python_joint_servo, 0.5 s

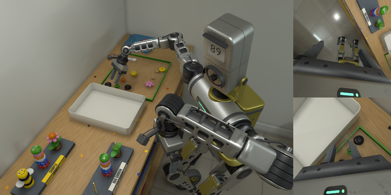R joints 88 102 -102 83 -67 53 -44, 363 -599 97, 48 14 -87, 27 -96 -1, 41. L joints 153 40 -120 101 136 -97 51, 358 186 400, 0 0 -100, 0 -100 0, 110. Torso joints 355. Base. Camera 563 589 1069, -24 -69 -69, -95 33 1
right.servo_j([1.539, 1.787, -1.782, 1.456, -1.165, 0.925, -0.769])
right.gripper.move(0.041)
left.servo_j([2.662, 0.693, -2.093, 1.756, 2.382, -1.701, 0.895])
left.gripper.move(0.110)
torso.move(0.355)
base.move(0.000, 0.000, 0.000)

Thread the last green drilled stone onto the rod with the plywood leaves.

right.servo_j([1.507, 1.748, -1.926, 1.308, -0.978, 0.822, -0.984])
